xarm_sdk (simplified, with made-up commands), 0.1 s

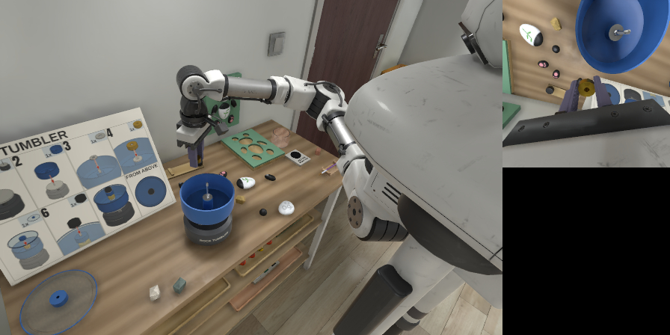R 655 233 190, 1 0 -100, -71 70 -1, 28. Base. Camera 59 410 671, 66 -40 -63, -46 -89 8
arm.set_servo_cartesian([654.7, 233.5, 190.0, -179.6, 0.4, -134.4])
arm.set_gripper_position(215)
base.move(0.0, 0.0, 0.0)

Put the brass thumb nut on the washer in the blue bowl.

arm.set_servo_cartesian([599.9, 232.3, 212.0, -180.3, 0.0, -115.9])
arm.set_gripper_position(1)
